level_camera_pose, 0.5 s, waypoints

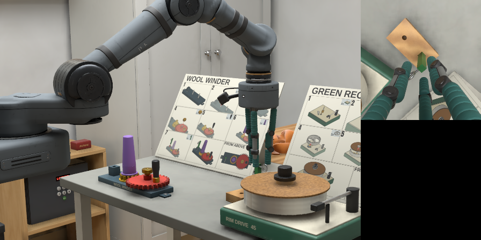R 190 381 1488, 0 100 -1, -58 1 81, 32. Base. Camera 482, 0 18 98, 100 2 0
R548595622500600499442501581032 B500500500

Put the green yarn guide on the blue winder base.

R548602622499600500442499581032
